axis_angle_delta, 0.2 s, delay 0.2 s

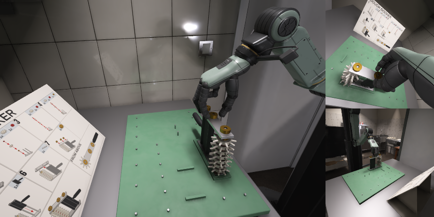R 481 70 191, -1 -1 -100, 100 -6 -1, 28, tips 19 33 149, 31 79 150, 8 80 150, -13 50 76. Base. Camera 631 481 422, 2 -89 -46, -100 0 -4

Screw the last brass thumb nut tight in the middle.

position: 0.1 0.0 0.0; rotation: 0.01 0.00 1.00 32.7; gripper: 2.8; thumb: 0.0 0.0 0.0; index: -0.1 0.0 0.0; middle: 0.0 0.0 0.0; ring: 0.0 -0.1 0.3
base: 0.0 0.0 0.0
